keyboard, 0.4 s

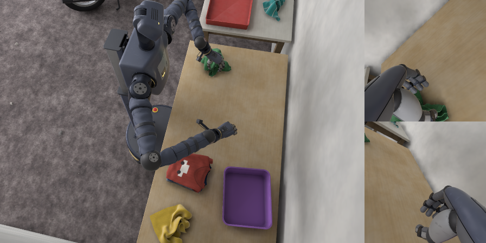R 208 1449 665, 21 97 15, 78 -26 57, 24, tips 15 27 124, 21 67 125, 4 66 125, -13 66 121, -27 69 109. L 172 1508 1139, 0 100 0, -96 0 28, 48, tips 14 -15 125, 21 -78 126, 4 -79 125, -13 -79 122, -28 -81 109. Base. Camera 2382, -2 89 45, 100 2 0

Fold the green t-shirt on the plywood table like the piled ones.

R> x1 L> a1 f2 w5 q1 x1 thumb 0 -1 0 index 0 1 0 middle 0 1 0
